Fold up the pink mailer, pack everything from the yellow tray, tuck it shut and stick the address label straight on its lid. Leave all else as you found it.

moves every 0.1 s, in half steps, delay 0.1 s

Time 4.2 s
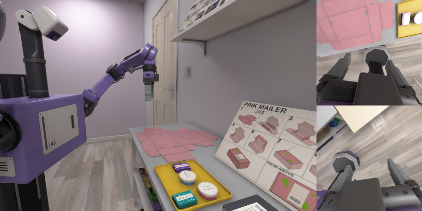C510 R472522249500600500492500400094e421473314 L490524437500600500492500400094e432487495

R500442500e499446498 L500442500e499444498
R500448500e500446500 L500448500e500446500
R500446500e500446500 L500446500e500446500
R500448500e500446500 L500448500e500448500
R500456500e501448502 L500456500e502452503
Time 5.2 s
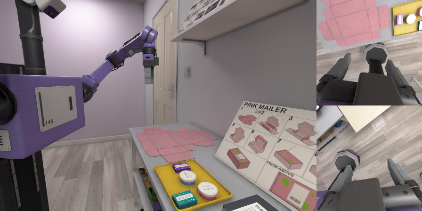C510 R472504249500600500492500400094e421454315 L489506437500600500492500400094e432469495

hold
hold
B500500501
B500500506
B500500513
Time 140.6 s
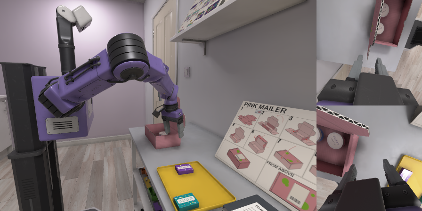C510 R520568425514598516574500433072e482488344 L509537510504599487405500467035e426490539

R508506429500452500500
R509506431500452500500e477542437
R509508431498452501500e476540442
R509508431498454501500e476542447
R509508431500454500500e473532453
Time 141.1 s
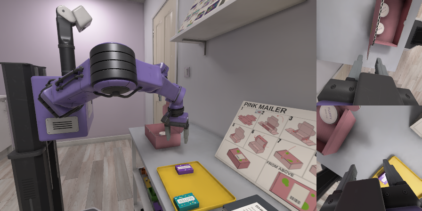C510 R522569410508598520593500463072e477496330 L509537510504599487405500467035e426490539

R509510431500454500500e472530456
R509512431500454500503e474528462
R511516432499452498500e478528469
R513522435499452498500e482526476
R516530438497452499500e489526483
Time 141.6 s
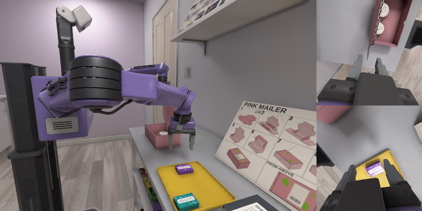C510 R524572396501598521600500497075e471503321 L509537510504599487405500467035e426491539

R514534447498456501500e493520488
R510526463498470501500
R506516480500484500500
hold
hold
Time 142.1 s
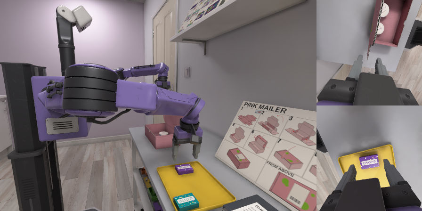C510 R526577387496598521598500521075e470507318 L509537510504599487405500467035e426491539

hold
hold
R499522498
R497544499
R496560498
R499558498
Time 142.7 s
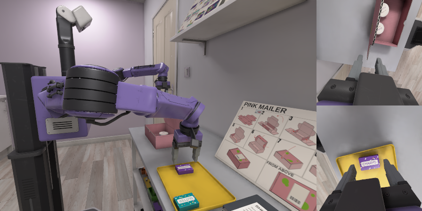C510 R526582387495598520598500521075e470507319 L509537510504599487405500467035e426491539

R500546500
R500534500
hold
R500508500
hold
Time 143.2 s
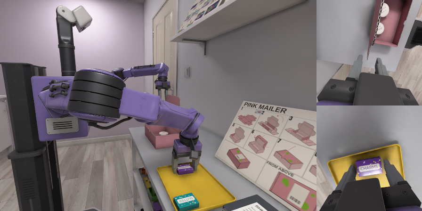C510 R526590387495598521598500521075e472509320 L509537510504599487405500467035e426491539

hold
R500500500500500500481
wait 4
R498498501500500500493
R498496501500500500504
R500484500
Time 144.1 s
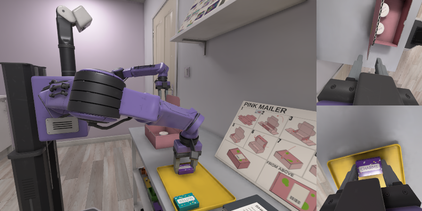C510 R526590387496598521598500521061e472509320 L509537510504599487405500467035e426491539

R500468500
R500440500
R500424500
R500436500
hold
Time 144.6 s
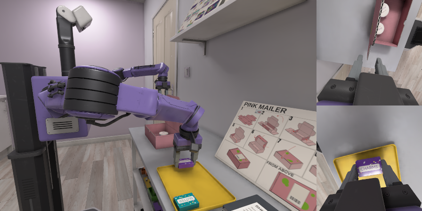C510 R526582387496598521598500521061e470507319 L509537510504599487405499467035e426491539

hold
hold
hold
hold
R494478513500516500500
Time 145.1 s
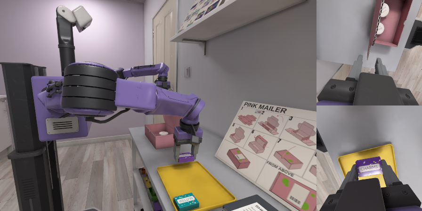C510 R526577387496598521598500521061e469506318 L509537510504599487405500467035e426491539

R492458529500532500500e496492498
R488448548500544500500
R488456560500548500500
R488470571500550500500
R490482575500550500500
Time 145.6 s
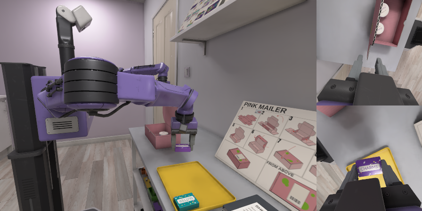C510 R524570395501598521600500496061e470504319 L509537510504599487405500467035e426490539

R490490577500550500500
R491494579500550500500
R489494580502548499500e531468554
R489496580502548499500
R488496578502550499500
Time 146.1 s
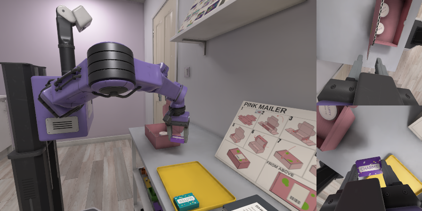C510 R522568411508598519592500460061e476496329 L509537510504599487405500467035e426490539

R490496577500550500500
R490496577501550502500
R489496580502550499500e521464579
R488496578502550499500
R488496578502548499500
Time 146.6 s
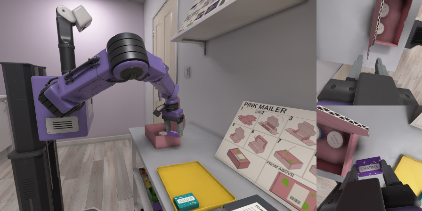C510 R520567428515598514571500430061e482488344 L509537510504599487405500467035e426490539

R485496578500548500500
R483496579500548500500
R481498578502548499500e500476594
R480500577502544499500
R480500577502532499500
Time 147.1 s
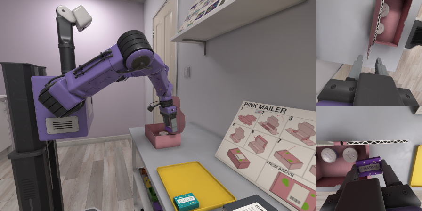C510 R517567445519598508542500409061e484480364 L509537510504599487405500467035e426490539

R481500576
R480498577
R480498577e498512565
R478498578
R481500578
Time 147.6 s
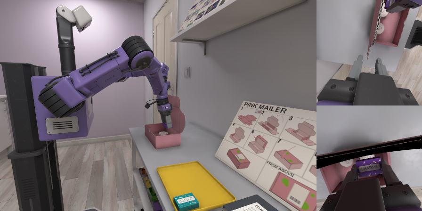C510 R513567461520598506532500405061e482479381 L509537510504599487405500467035e426490539

R481502578
R480504577
R480510574e491526565
R484520569
R492540552
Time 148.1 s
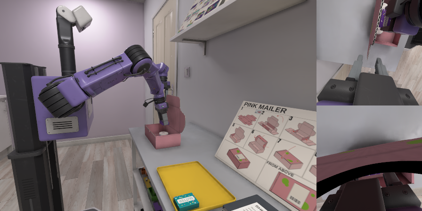C510 R509567476520598506532500405061e481483396 L509537510504599487405500467035e426490539

R499560532
R501572513
R502572503
R500558500e508532509
R500542500
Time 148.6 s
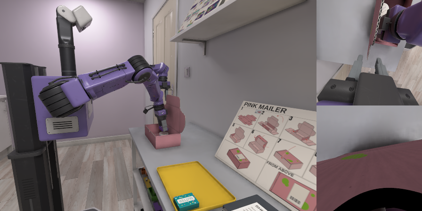C510 R508580483520598507532500405061e480491404 L509537510504599487405500467035e426490539

R500524500
R500510500500500500513
hold
hold
hold
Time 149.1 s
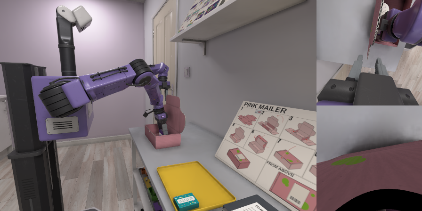C510 R508585483520598507532500405074e481494405 L509537510504599487405500467035e426490539

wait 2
R499462498
R498424497
R501394490e493446469
R502394477e494446461
R510418449e502450440
R517450421e509458421
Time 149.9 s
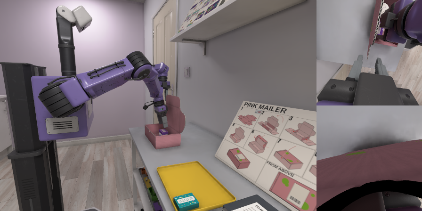C510 R508570481520598507532500405074e480487401 L509537510504599487405500467035e426490539

R523480401e515468408
R525496390e515476403
R526506387e512484403
R525510385e508490400
R526512387498494501500e507498399
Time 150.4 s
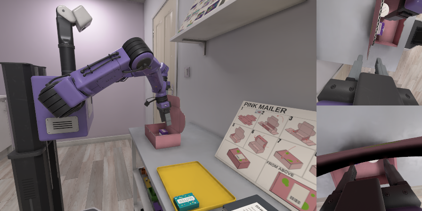C510 R512564464520598507532500405074e482479383 L509537510504599487405500467035e426490539

R526510387498486501500e504506394
R525512385498472501500e502516386
R523512386498462501500e497528379
R520510386500454500500e492538375
R516510386500452500500e483542376
